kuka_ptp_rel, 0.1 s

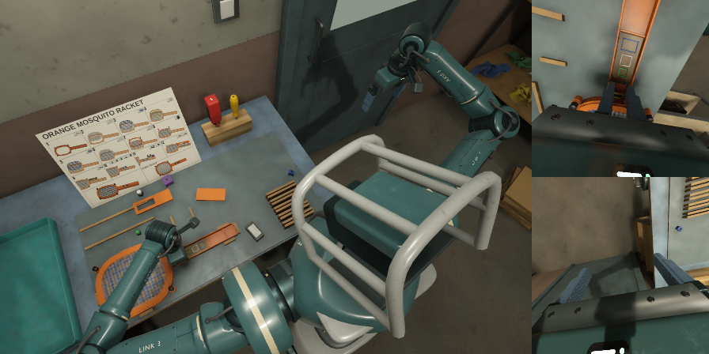R joints 126 74 -99 103 -74 113 -149, 382 -398 325, 0 0 -100, 0 100 0, 110. L joints 66 83 -84 127 -103 78 -45, 322 339 58, 0 0 -100, -100 1 0, 21. Torso joints 380. Base. Camera 28 225 989, 38 -25 -89, -48 -88 3

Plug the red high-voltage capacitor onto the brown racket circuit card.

L: PTP_REL {A1 -0.25, A2 -0.08, A3 -0.15, A4 -0.13, A5 -0.27, A6 -0.29, A7 0.02}
L: GRIP(0.0)
